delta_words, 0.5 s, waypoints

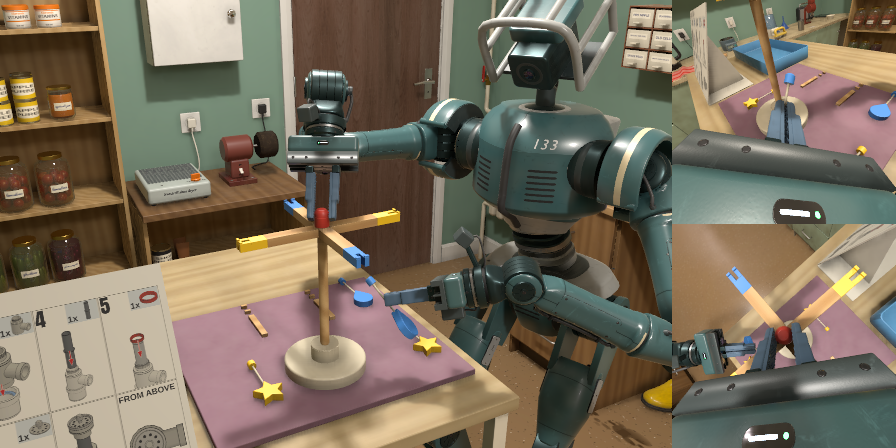R -27 346 933, -4 82 -57, -100 0 6, 23. L 86 499 931, -96 24 18, 25 36 90, 2. Base. Camera 639, -1 36 93, 100 1 0

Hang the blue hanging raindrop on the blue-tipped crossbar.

R open 24 L right 0 close 2
